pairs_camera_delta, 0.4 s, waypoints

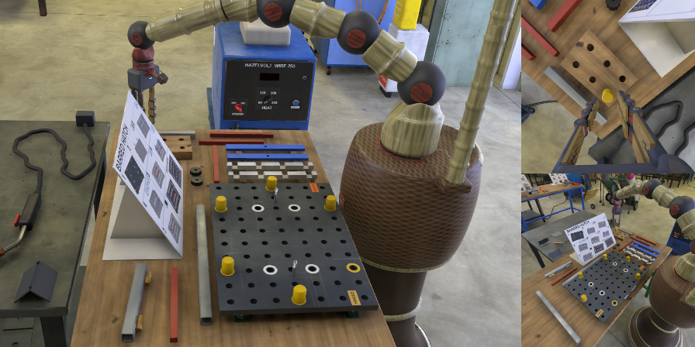R -364 -168 1823, -6 85 52, -56 40 -73, 38. Base. Camera 933, 7 -85 -52

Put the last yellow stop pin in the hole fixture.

position x=-3 y=+36 z=+21 | base forward=+0 left=+0 turn_left=+0.0
